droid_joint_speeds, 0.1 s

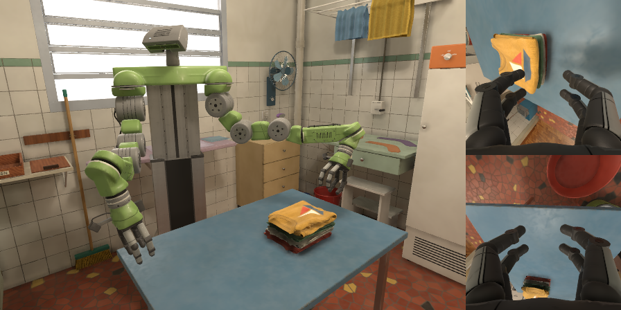R joints 6 32 40 37 65 -136 -151, 655 -194 140, 6 24 -97, -93 -33 -14, 55, tips 18 -36 147, 18 35 147, -18 36 147, -18 -35 147. L joints 55 41 42 12 92 -151 -57, 465 553 154, 18 -52 -83, -26 79 -55, 61, tips 19 39 147, 18 -38 147, -18 -38 147, -18 38 147. Torso joints 694. Base. Camera 1404 -149 599, -92 28 -26, 30 95 -2

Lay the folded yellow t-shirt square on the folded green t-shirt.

[0.00, 0.00, 0.00, 0.00, 0.00, 0.00, 0.00, 0.32, 0.000, -0.047, 0.001, 0.000, 0.052, 0.001, 0.000, 0.037, 0.001, 0.000, -0.044, 0.001, -0.01, -0.25, 0.50, -0.03, -0.06, -0.15, 0.16, 0.30, 0.000, 0.019, 0.001, 0.000, -0.014, 0.001, 0.000, -0.014, 0.001, 0.000, 0.014, 0.001, 0.000, 0.000, 0.000, 0.00]
